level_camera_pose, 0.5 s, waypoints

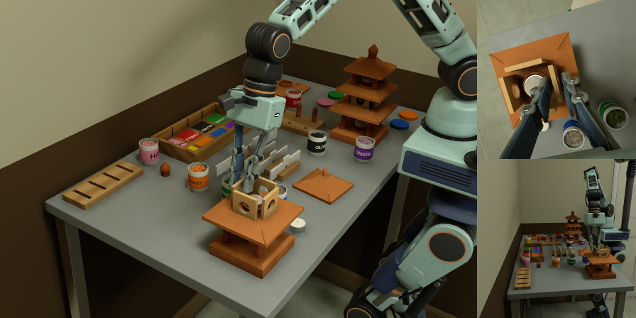R 28 592 924, -14 97 -20, -83 0 56, 20. Base. Camera 748, 2 51 86, 100 -4 0
R507648481486597480417500556020 B500500500

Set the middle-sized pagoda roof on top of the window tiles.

R508638484486597479418500557020
